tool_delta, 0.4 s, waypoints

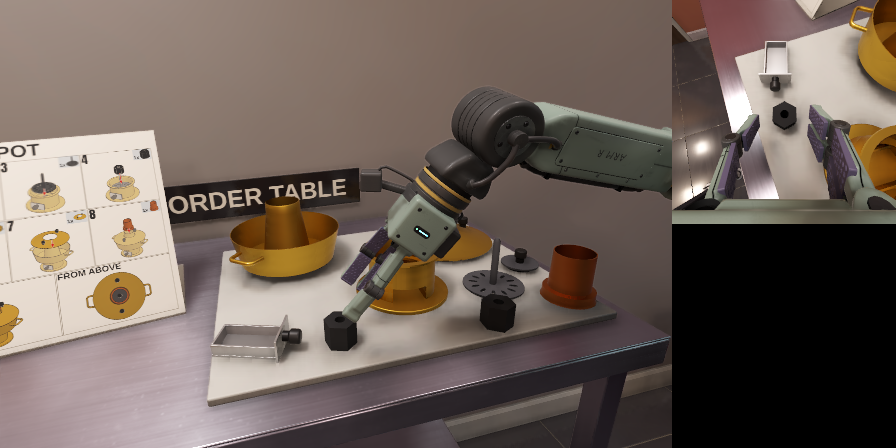R 16 243 415, -59 80 7, 13 0 99, 62. Camera 333, -2 34 94, 100 5 0

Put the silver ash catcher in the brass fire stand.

R497501521500500500500
